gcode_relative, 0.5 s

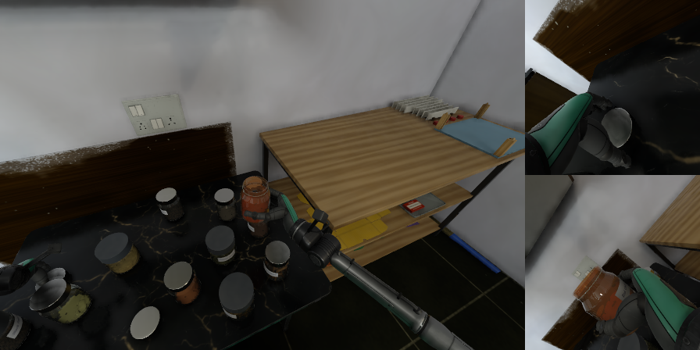R 507 28 907, 18 98 -1, 98 -18 1, 69, tips 17 4 124, 20 88 125, 4 88 125, -13 88 122, -29 91 109. L 390 671 670, 1 0 -100, -61 -79 0, 96, tips 15 10 123, 21 -104 125, 4 -105 125, -13 -105 122, -28 -103 103. Base. Head 0 36. Camera 130 0 1335, 75 0 -66, 0 -100 0

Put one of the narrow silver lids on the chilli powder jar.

T1 G91 G1 X0.0 Y0.0 Z0.0 A0.0 B0.0 C0.0 S53.7
T2 G91 G1 X-0.6 Y1.2 Z-2.8 A0.0 B0.0 C0.0 S95.6
